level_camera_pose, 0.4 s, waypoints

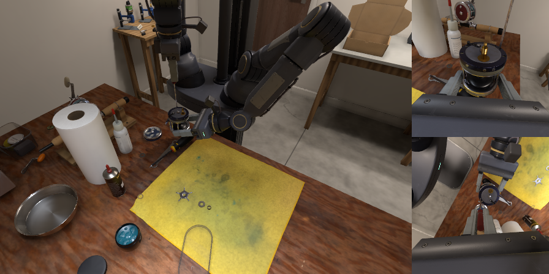R -97 345 637, 0 100 0, 6 0 -100, 11. L -89 521 606, -91 34 25, 27 0 96, 69. Base. Camera 594, 0 69 73, 100 0 0
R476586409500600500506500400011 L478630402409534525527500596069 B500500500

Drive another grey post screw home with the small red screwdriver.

R475586410500600500585500448000 L478630402409534525527500596059
